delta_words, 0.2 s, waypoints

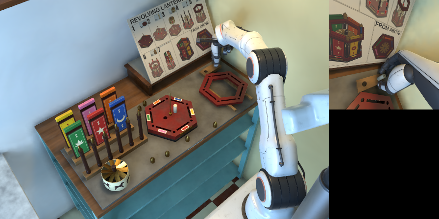R 229 1061 1244, 1 100 0, 11 0 99, 26, tips 21 43 177, 34 90 178, 9 90 178, -14 57 93, -30 56 85. Base. Camera 1129, -2 75 66, 100 2 0

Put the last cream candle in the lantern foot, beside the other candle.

R right 0 close 11t500506500i500495500m500495500r500500500l501500499 B500500500
